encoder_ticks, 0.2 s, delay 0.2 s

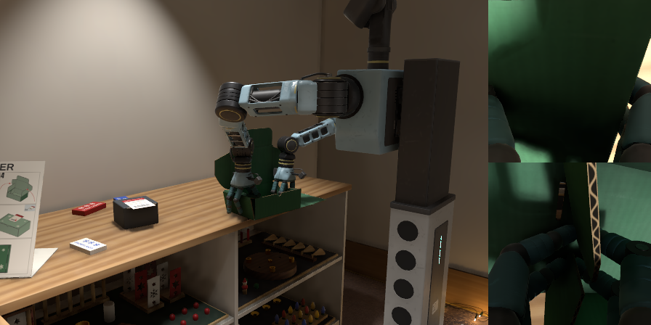R joints 69 31 -98 90 75 -65 -31, 457 -89 776, 0 12 -99, -4 99 12, 0, tips 18 0 127, 19 14 130, -19 7 126, -19 -9 126. L joints 90 23 -123 85 93 -57 -36, 482 114 789, 0 0 -100, 12 99 0, 78, tips 19 28 131, 19 -67 131, -19 -72 128, -19 49 136. Torso joints 705. Base. Camera -527 1220 1230, 66 -73 -18, -74 -67 0
2837,2406,928,3069,2899,1304,1698,0,18,0,127,19,14,130,-19,7,126,-19,-9,126,3067,2314,646,3012,3106,1405,1635,78,19,28,131,19,-67,131,-19,-72,128,-19,49,136,705,0,0,2048

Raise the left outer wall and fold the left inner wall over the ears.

2833,2401,926,3059,2902,1305,1691,0,18,7,123,19,4,126,-19,-1,123,-19,-3,124,3064,2315,645,3009,3105,1407,1631,72,19,25,131,19,-66,131,-19,-61,131,-19,58,131,705,0,0,2048
